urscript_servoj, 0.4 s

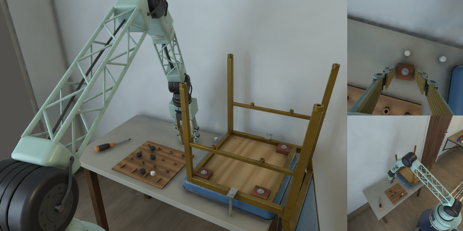R joints 35 57 92 -4 18 8, 785 -539 35, 17 -15 -97, -64 -77 0, 68. Torso joints 46. Base. Camera -447 -189 803, 87 -20 -44, -25 -97 -6
servoj([0.6128, 1.0020, 1.6021, -0.0669, 0.3086, 0.1420])
rq_move(157)
set_torso([0.046])
set_base([0.000, 0.000, 0.0000])

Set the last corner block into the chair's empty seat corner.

rq_move(185)
set_base([0.000, 0.000, 0.0001])
